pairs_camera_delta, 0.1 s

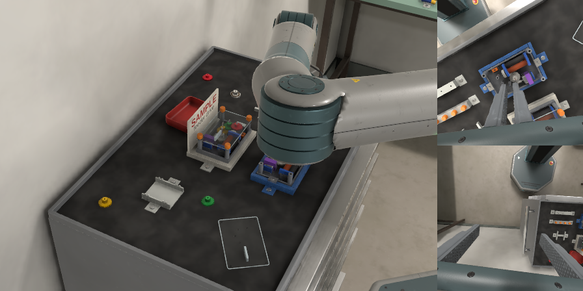R 418 -549 1318, -3 75 66, -53 55 -65, 128. L 129 -8 1242, -3 75 66, -73 43 -53, 12. Base. Camera 858, 3 -75 -66

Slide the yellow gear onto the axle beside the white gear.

R: position x=+0 y=+0 z=+0 rotation rx=+0.0 ry=+0.0 rz=+0.0 | L: position x=-12 y=-18 z=-22 rotation rx=+0.0 ry=-1.5 rz=-1.4 grip=+6 | base forward=+0 left=+0 turn_left=+0.0
